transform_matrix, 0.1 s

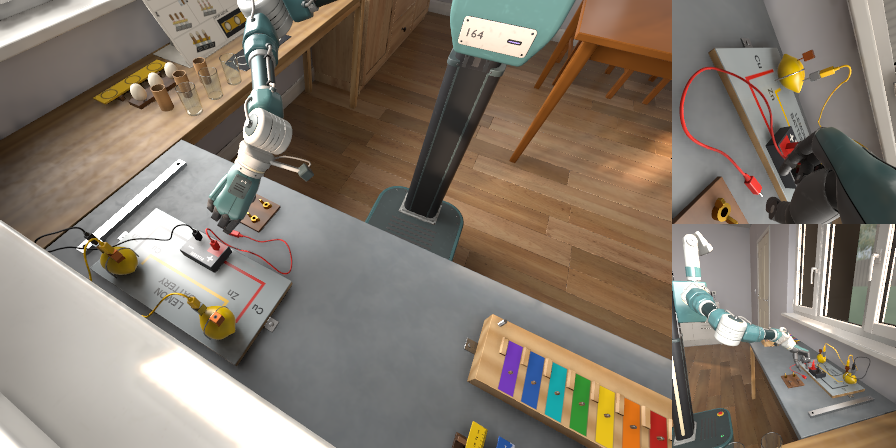R 571 -360 60, 9 -44 -89, 98 18 1, 15, tips 15 25 124, 15 68 125, 6 43 74, -10 40 66, -22 39 59. Base. Camera 829 16 636, -51 -24 -83, -44 90 1
matrix: -0.161 0.983 0.089 0.571 0.878 0.184 -0.443 -0.360 -0.452 0.006 -0.892 0.060; gripper: 0.015; thumb: 0.015 0.025 0.124; index: 0.015 0.068 0.125; middle: 0.006 0.043 0.074; ring: -0.010 0.040 0.066; little: -0.022 0.039 0.059
base: 0.000 0.000 0.000

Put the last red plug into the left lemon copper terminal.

matrix: -0.184 0.979 0.083 0.574 0.865 0.201 -0.460 -0.358 -0.467 -0.013 -0.884 0.042; ring: -0.010 0.040 0.065; little: -0.021 0.040 0.059
